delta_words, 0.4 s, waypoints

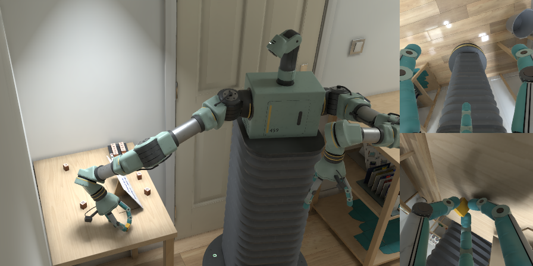R -244 1334 1320, 56 81 -18, -3 24 97, 18, tips 0 -21 147, 10 6 147, -16 9 147. L 437 1003 1151, 0 100 0, -80 0 -60, 142, tips 0 82 147, 71 -41 147, -71 -41 147. Base. Camera 1361, 2 56 83, 100 -4 0

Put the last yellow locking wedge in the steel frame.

R left 1 down 5 away 1 tipaway 0 close 15t500505498i500500500m505494497 L left 1 B500501500
